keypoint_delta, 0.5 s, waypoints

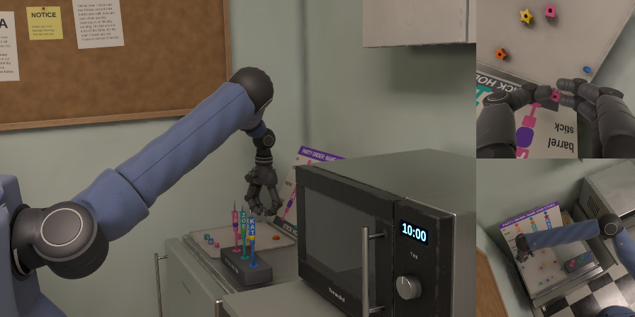R 63 541 1861, -4 100 4, -65 -5 76, 7, tips 0 -17 158, 15 10 159, -15 15 160. Base. Camera 597, -1 18 98, 100 5 0

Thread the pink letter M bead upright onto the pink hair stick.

R476416420504499506498501483t500502499i500500500m500498499 B500500500
